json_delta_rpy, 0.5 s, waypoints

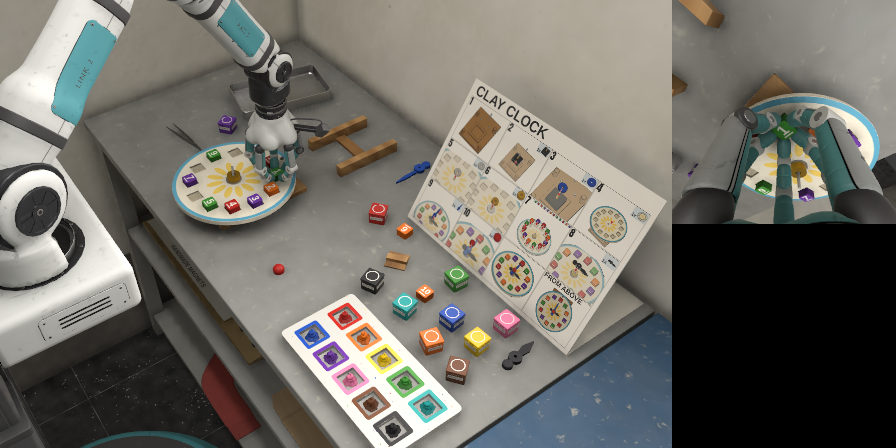R 561 211 841, -1 5 -100, -99 16 2, 20, tips 0 -19 147, 19 -7 146, 10 14 146, -11 15 146, -17 -5 146. Base. Camera -1 -877 1838, 39 61 -69, 82 -57 -3

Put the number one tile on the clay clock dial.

{"arm": {"position": {"x": 0.0, "y": -0.2, "z": 0.9}, "grip": 0.15, "thumb": {"thumb_x": 0.0, "thumb_y": -1.2, "thumb_z": 0.1}, "index": {"index_x": 1.2, "index_y": 0.0, "index_z": 0.1}, "middle": {"middle_x": 0.1, "middle_y": 1.2, "middle_z": 0.1}, "ring": {"ring_x": -0.4, "ring_y": 1.2, "ring_z": 0.3}, "little": {"little_x": -1.2, "little_y": -0.1, "little_z": 0.1}}, "base": {"forward": -0.1, "left": -0.2, "turn_left": 0.0}}
